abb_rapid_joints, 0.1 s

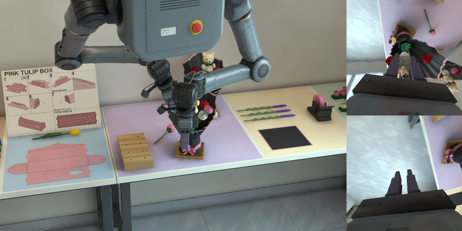R joints 1 29 -99 124 -36 -96 -111, -52 -44 222, 0 0 -100, 90 -43 0, 18. L joints 45 10 -103 115 -56 -58 66, 167 -106 253, 11 -39 -91, 96 -21 21, 28. Torso joints 658. Base. Camera -1434 636 1227, 79 -36 -50, -41 -91 1
T_ROB_R: MoveAbsJ [0.8,29.0,-98.7,123.7,-36.0,-95.9,-111.0], vmax, fine, tool0;
T_ROB_R: g_MoveTo 18.4;
T_ROB_L: MoveAbsJ [45.3,10.5,-102.8,115.0,-55.9,-57.5,66.3], vmax, fine, tool0;
T_ROB_L: g_MoveTo 28.4;
Set_torso [658.3];
Set_base [0.0,0.0,0.0];

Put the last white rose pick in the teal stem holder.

T_ROB_L: MoveAbsJ [44.9,9.4,-102.1,114.1,-58.5,-57.6,68.0], vmax, fine, tool0;
T_ROB_L: g_MoveTo 25.1;
Set_base [0.1,0.2,0.0];
